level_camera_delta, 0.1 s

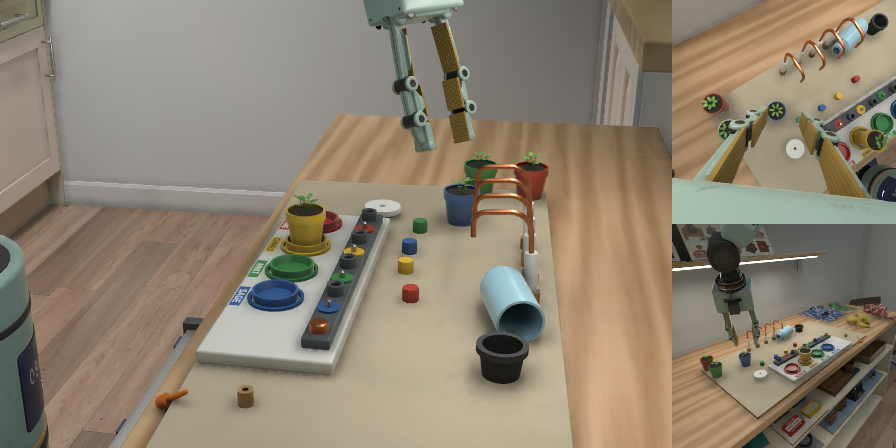R 149 403 1365, 22 93 -29, -77 -2 -64, 65. Base. Camera 1412, 0 37 93, 100 1 0

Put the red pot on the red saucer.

R549503533501494498500 B500500500
